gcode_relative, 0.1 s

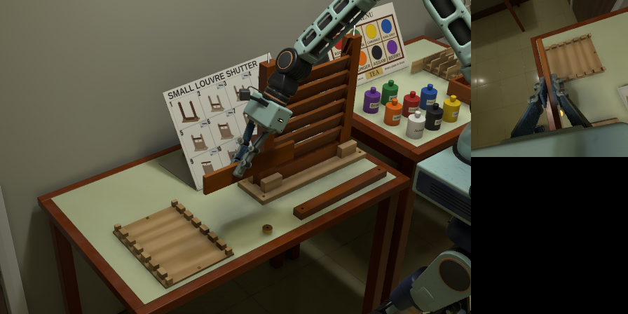R 396 460 243, 1 58 -82, 100 -2 0, 10. Base. Camera -685 1302 1169, 66 -51 -55, -61 -80 1

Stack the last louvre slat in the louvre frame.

G91 G1 X1.8 Y-23.1 Z14.4 A0.0 B0.0 C0.0 S0.4
